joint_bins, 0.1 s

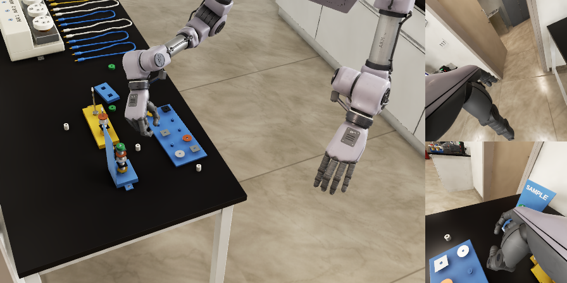R joints 4 19 93 46 -67 -4, 476 -284 110, -16 41 -90, 98 18 -9, 15, tips 16 24 108, 23 65 109, 5 43 73, -11 40 65, -27 38 59. L joints 13 7 122 7 -98 4, 494 296 315, 0 0 -100, -100 0 0, 96, tips 15 12 123, 26 -105 124, 5 -106 125, -16 -106 122, -40 -102 103. Torso joints 613. Base. Camera 1436 496 1285, -62 -36 -70, -55 83 5

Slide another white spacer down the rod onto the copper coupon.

128 116 128 118 126 125 38 128 128 128 128 130 129 128 128 128 128 128 128 128 129 129 128 128 128 128 128 128 255 128 128 128 128 128 128 128 128 128 128 128 128 128 128 128 128 128 128 128
